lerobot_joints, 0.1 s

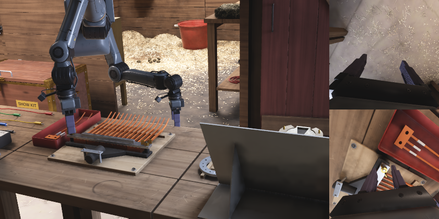R joints -5 136 -112 123 20 15 70, -72 -602 928, 0 0 -100, -16 99 0, 40. L joints 10 -9 -41 81 -5 -94 47, 385 -72 699, 0 0 -100, 0 100 0, 94. Torso joints 396. Base. Camera 143 -2182 1561, 8 93 -35, 99 -11 -6
{"right_j1.pos": -4.7, "right_j2.pos": 135.7, "right_j3.pos": -111.9, "right_j4.pos": 123.3, "right_j5.pos": 20.3, "right_j6.pos": 14.9, "right_j7.pos": 69.8, "right_grip.pos": 43, "left_j1.pos": 9.7, "left_j2.pos": -8.9, "left_j3.pos": -40.8, "left_j4.pos": 80.6, "left_j5.pos": -5.2, "left_j6.pos": -93.7, "left_j7.pos": 46.8, "left_grip.pos": 100, "t1.pos": 395.7, "forward.pos": 0.0, "left.pos": 0.0, "turn_left.pos": 0.0}

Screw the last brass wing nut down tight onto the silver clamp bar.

{"right_j1.pos": -4.7, "right_j2.pos": 135.7, "right_j3.pos": -111.8, "right_j4.pos": 123.3, "right_j5.pos": 20.3, "right_j6.pos": 14.9, "right_j7.pos": 69.8, "right_grip.pos": 0, "left_j1.pos": 9.7, "left_j2.pos": -8.9, "left_j3.pos": -40.8, "left_j4.pos": 80.6, "left_j5.pos": -5.2, "left_j6.pos": -93.7, "left_j7.pos": 46.8, "left_grip.pos": 100, "t1.pos": 395.7, "forward.pos": 0.1, "left.pos": 0.1, "turn_left.pos": 0.0}
